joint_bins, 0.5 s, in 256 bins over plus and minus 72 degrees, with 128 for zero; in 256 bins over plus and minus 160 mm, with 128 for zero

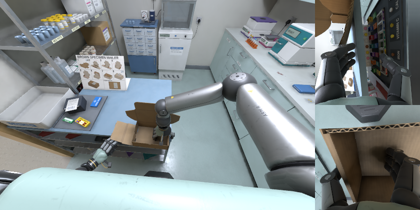R joints 86 6 -118 101 -66 -9 96, 398 -12 863, 0 -5 -100, 3 100 -5, 89, tips 0 -54 145, 23 52 146, 0 52 146, -23 51 146. L joints -4 69 -84 101 57 11 50, 338 313 824, 84 -42 -34, -30 16 -94, 61, tips 0 40 145, 23 -37 147, 0 -39 147, -23 -39 147. Torso joints 828. Base. Head 5 52. Camera 125 7 1549, 62 5 -78, 8 -100 0

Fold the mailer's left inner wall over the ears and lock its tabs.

128 128 128 128 128 128 128 186 128 128 128 128 129 128 128 128 128 128 130 128 153 143 131 122 82 179 124 124 128 128 128 128 126 127 128 128 128 128 128 128 128 128 128 128 128 128
